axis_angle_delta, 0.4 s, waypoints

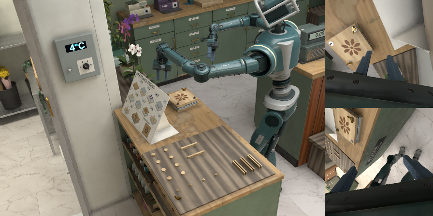R 491 -73 1069, -16 55 -82, 19 -80 -57, 110. L 596 373 1095, 13 -2 -99, 91 39 11, 36. Base. Camera -494 1814 2034, 51 -67 -54, -82 -56 -9

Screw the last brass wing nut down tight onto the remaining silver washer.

right position: 0.0 0.0 0.0
left position: -4.8 11.6 6.7; rotation: -0.29 -0.20 0.93 21.6
